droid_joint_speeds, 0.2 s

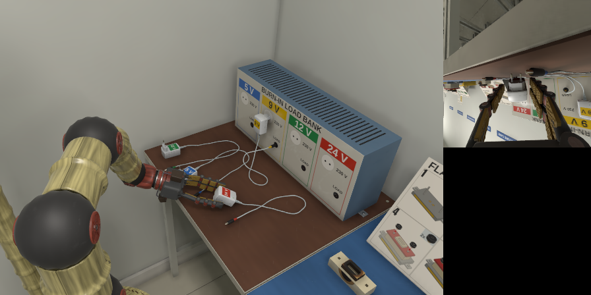R joints -52 -1 84 63 -75 79 146, 526 209 36, 69 -66 -30, 70 72 1, 61. Torso joints 149. Base. Camera -22 -417 883, 53 59 -62, 75 -66 1

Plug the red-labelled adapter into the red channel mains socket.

[0.27, -0.63, -0.24, 0.43, 0.67, -0.86, -0.75, 0.54, 0.000, 0.000, 0.000, 0.00]
